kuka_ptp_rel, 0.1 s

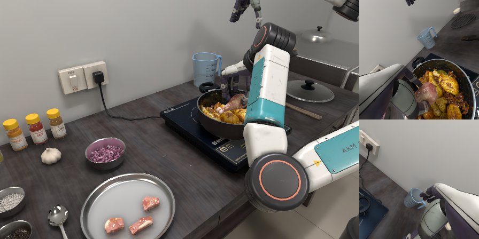R joints 114 8 -73 73 66 -97 60, 623 59 347, 0 0 -100, 100 0 0, 93, tips 15 -10 122, 21 103 119, 4 105 123, -13 105 119, -28 101 98. L joints 43 63 -11 134 67 -96 36, 452 271 184, 0 0 -100, -99 17 0, 29, tips 15 -20 123, 21 -64 123, 3 -63 124, -13 -55 119, -27 -56 107. Torso joints 293. Camera 44 830 538, 65 -53 -55, -63 -78 1

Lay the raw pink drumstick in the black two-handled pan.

R: PTP_REL {A1 -0.08, A2 0.04, A3 -0.01, A4 -0.14, A5 -0.01, A6 0.10, A7 -0.13}
L: PTP_REL {A1 -2.06, A2 -0.31, A3 -0.92, A4 0.41, A5 -2.09, A6 1.47, A7 -0.21}
L: GRIP(12.5)
